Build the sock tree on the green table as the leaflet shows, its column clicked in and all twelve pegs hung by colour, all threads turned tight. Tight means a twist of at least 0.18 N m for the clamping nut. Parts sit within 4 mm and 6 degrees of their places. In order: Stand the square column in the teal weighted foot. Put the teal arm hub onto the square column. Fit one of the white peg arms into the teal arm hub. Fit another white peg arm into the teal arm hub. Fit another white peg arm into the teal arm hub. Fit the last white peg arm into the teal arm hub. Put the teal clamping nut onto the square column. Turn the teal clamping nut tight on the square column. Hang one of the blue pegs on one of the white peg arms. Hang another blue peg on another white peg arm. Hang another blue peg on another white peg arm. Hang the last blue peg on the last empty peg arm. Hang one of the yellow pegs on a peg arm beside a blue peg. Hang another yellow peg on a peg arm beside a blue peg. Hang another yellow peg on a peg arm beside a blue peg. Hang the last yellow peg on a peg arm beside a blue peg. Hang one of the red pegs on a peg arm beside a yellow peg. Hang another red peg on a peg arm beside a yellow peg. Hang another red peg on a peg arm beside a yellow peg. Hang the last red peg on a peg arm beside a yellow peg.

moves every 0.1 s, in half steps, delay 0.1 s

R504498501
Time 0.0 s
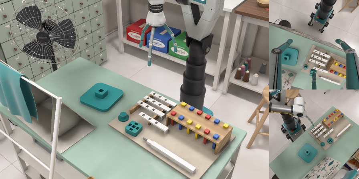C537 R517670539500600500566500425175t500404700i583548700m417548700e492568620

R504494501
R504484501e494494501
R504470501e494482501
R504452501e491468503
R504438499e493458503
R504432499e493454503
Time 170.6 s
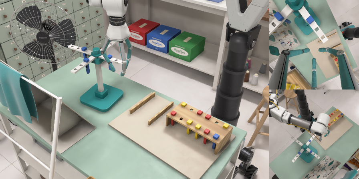C537 R485664489499600500599501487039t500474699i523513700m477513700e496581576

R659548413500446500500e530516408
R659548413498444500500
R659548413498446500500
R657548413498446500500
R657548413500446500500
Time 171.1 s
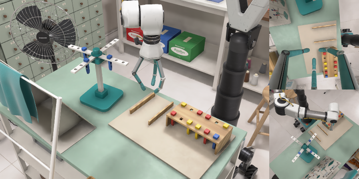C537 R515674472500600500597500523039t500474699i523513700m477513700e503585557

R657548413500448500500
R659548413500450500500
R659548413498452500500
R659548413498454500500
R656550415498456500500
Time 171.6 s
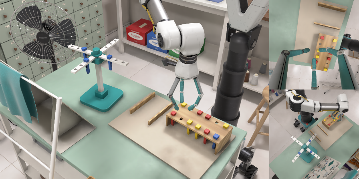C537 R544683455500600501584500555039t500474699i523513700m477513700e518592535

R643552421498460500500
R625556432498466500500
R587556454498478500500
R551554476
R520540491
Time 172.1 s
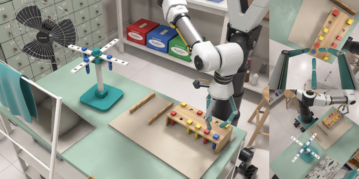C537 R568694442500600500569500572039t500474699i523513700m477513700e534601521

R506522499
hold
hold
hold
hold
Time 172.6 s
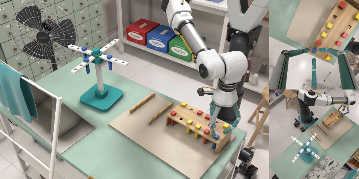C537 R569698441500600500568500573039t500474699i523513700m477513700e535602521

hold
hold
R500498502
hold
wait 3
R502522500t500502500i497499500m503498500
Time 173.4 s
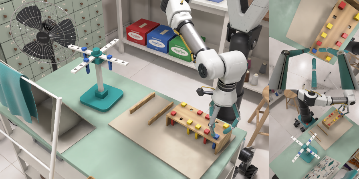C537 R569698441500600500568500573039t500474699i523513700m477513700e535602521

R502544500t500505500i495497500m505497500
R502550500m505497500
R504538501t500505500i495497500m505497500
Rt500505500i495497500m505497500
Ri495497500m505497500
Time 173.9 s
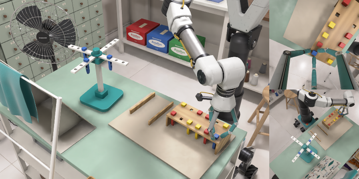C537 R569705441500600500568500573026t500480699i517509700m483509700e536607521

Rt500505500i495497500m505497500
Rt500505500i499500499m501500499
Ri499500499m501500499
Rt500501499i495498498m505498498
Rt500504498i489494497m512493497
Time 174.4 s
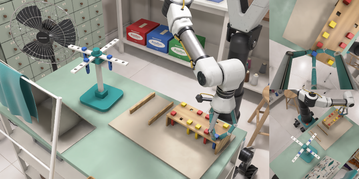C537 R569706441500600500568500573018t500486699i514508699m486508700e536607521

R502494500t500509496i483490494m517490494
R502468500t500512496i482491493m518491493
R502436500
R502396500
R499368504t500510497
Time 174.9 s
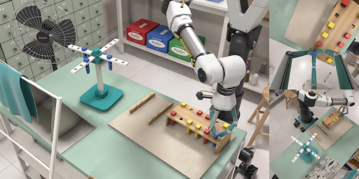C537 R569699441500600500568500573015t500488698i513506699m487506699e535603521

R487356516500504500500m518492493
R468360533502508500500e455408537
R436384564502520500500e426422565
R405412594502530500500e403434591
R383436616502538500500e389448615
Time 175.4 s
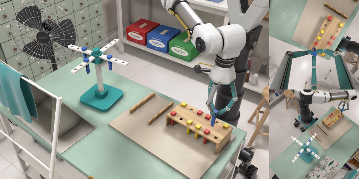C537 R561674449500600499574501567014t500488698i513506699m487506699e524587529

R371446626502544500500
R369450630502548500500
R369452628502550498500
R371452628502552498500i482493494
R371452626502554498500
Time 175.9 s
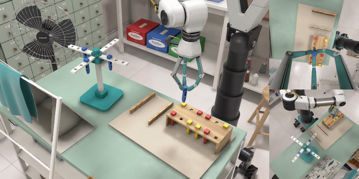C537 R535665473500600499591500541014t500488698i513506699m487506699e504579556

R371452626502556500500
R371452626502556500500
R371452626502556500500e465478650
R371452626502556500500
R371452626502556500500
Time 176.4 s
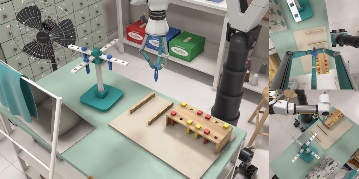C537 R510656497500600499600500505014t500488698i513507699m487506700e495574585

R371452626502556500500
R371450626502554500500
R371450626502552500500t500509497i481492493m519493493
R371452626502550500500e507500613
R371452626500548500500e512500608
